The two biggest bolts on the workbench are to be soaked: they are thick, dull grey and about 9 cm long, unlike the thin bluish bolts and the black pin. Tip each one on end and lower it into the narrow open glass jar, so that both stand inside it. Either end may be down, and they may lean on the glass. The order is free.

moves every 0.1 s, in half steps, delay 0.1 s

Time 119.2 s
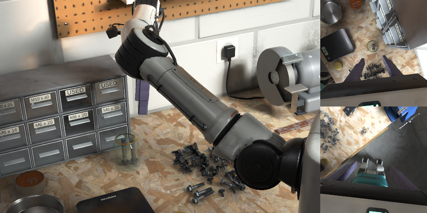C528 R621640489500600500593500462128e687586455 L482668567490599499486500599070e488600493

hold
hold
hold
hold
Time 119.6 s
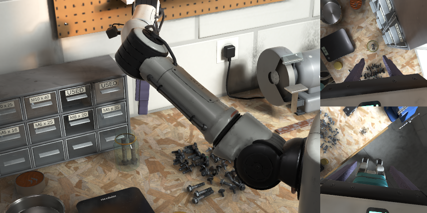C528 R621640489500600500593500462128e687586455 L482668567490599499486500599070e488600493

hold
hold
hold
hold
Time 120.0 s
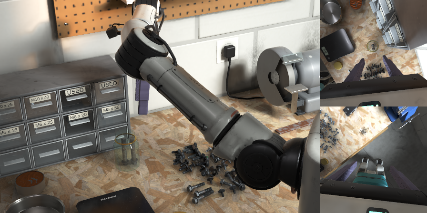C528 R621640489500600500593500462128e687586455 L482668567490599499486500599070e488600493

done
